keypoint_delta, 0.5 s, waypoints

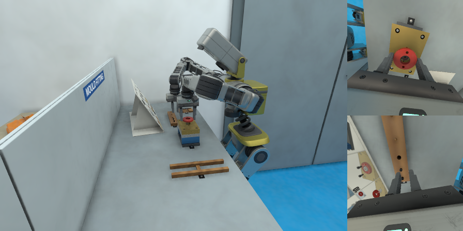R -2 485 1260, 0 100 0, 97 0 23, 22. L 66 436 1016, 1 100 0, -99 1 -14, 60. Base. Camera 568, -1 38 92, 100 3 0

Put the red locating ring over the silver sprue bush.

R500500500 L501513500509499503489500500 B500500500
